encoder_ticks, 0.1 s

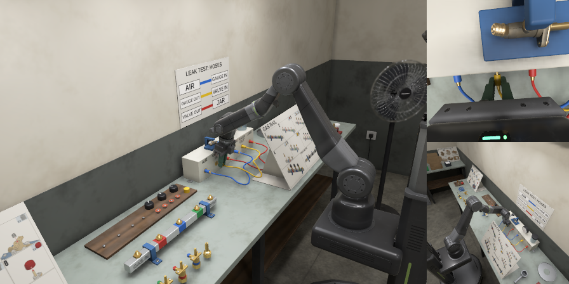R joints -6 44 76 -1 47 6, 665 -9 52, 22 1 -98, 0 -100 -1, 13. Torso joints 390. Base. Camera -152 1134 742, 56 -74 -38, -81 -59 -5
1984,2552,2910,2035,2587,2120,13,390,0,0,2048

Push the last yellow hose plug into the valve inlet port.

1986,2565,2885,2033,2600,2119,0,390,0,0,2048
